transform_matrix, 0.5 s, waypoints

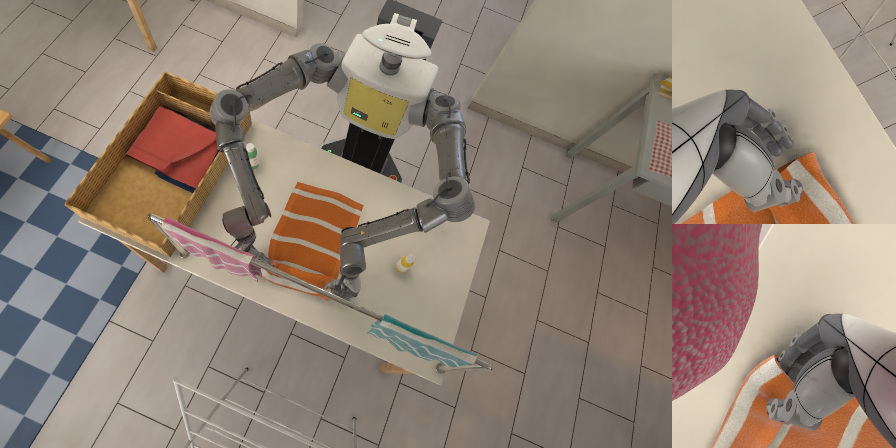R 773 -118 841, 11 84 -53, 10 -54 -84, 28, tips 15 29 134, 25 74 135, 6 74 135, -11 72 132. L 757 130 842, 23 -52 -82, 0 -84 54, 38, tips 14 -24 134, 25 -78 136, 7 -78 135, -11 -78 132. Base. Camera 1047 112 2218, -35 -5 -93, -39 91 10
right matrix: 0.989 0.097 0.112 0.773 -0.042 -0.540 0.841 -0.118 0.142 -0.836 -0.530 0.841; gripper: 0.028; thumb: 0.015 0.029 0.134; index: 0.025 0.074 0.135; middle: 0.006 0.074 0.135; ring: -0.011 0.072 0.132
left matrix: 0.973 0.005 0.231 0.757 0.128 -0.842 -0.524 0.130 0.192 0.540 -0.820 0.842; gripper: 0.038; thumb: 0.014 -0.024 0.134; index: 0.025 -0.078 0.136; middle: 0.007 -0.078 0.135; ring: -0.011 -0.078 0.132
base: 0.000 0.000 0.000

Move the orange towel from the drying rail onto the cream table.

right matrix: 0.989 0.097 0.113 0.772 -0.043 -0.540 0.840 -0.121 0.142 -0.836 -0.530 0.839; gripper: 0.013; thumb: 0.017 0.037 0.134; index: 0.025 0.064 0.135; middle: 0.006 0.066 0.135; ring: -0.011 0.061 0.132
left matrix: 0.973 0.004 0.231 0.757 0.128 -0.842 -0.525 0.130 0.192 0.540 -0.819 0.842; index: 0.025 -0.077 0.135
